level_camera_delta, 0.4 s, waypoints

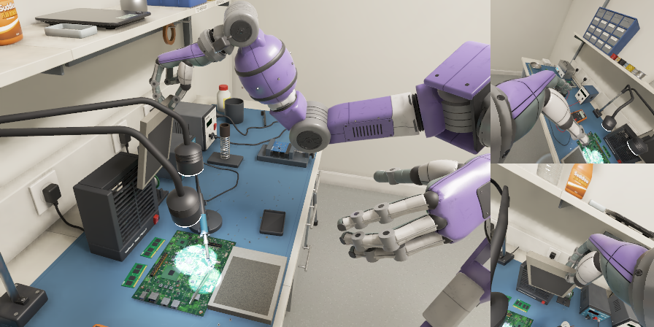R -163 284 742, -29 95 -9, -92 -25 30, 9, tips 15 35 124, 24 58 125, 7 59 125, -10 43 55. L 145 251 348, -73 46 50, 55 -3 83, 96, tips 15 12 123, 21 -106 124, 4 -106 125, -13 -107 122. Camera 629, 1 51 86, 100 -1 0

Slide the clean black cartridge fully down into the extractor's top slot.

R466491474493504497491t502516495i498491497m499492496r500499501 L501500500500500500500
